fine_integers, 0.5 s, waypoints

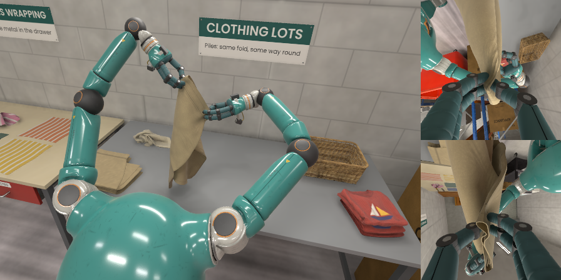R 477 -77 423, -42 87 -24, -90 -43 1, 0, tips 0 -16 146, 12 2 147, -12 1 147. L 463 18 542, -6 -72 -69, 94 -27 20, 0, tips 0 5 145, 12 -11 147, -12 -12 146. Base. Camera -359 -259 828, 84 17 -52, 22 -97 4
47659,-7700,42307,-17435,11118,13729,0,0,-1568,14564,1151,185,14703,-1152,79,14663,46346,1772,54188,20119,13829,-6615,0,0,491,14496,1152,-1074,14720,-1151,-1170,14624,0,0,0

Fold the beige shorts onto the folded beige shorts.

48181,-8198,43107,-17787,11788,12651,0,0,1181,13094,1151,-1974,13437,-1151,-2021,13463,46844,2293,53988,19858,13911,-6356,0,0,-2008,12931,1151,1168,13631,-1152,848,13680,-4,17,0
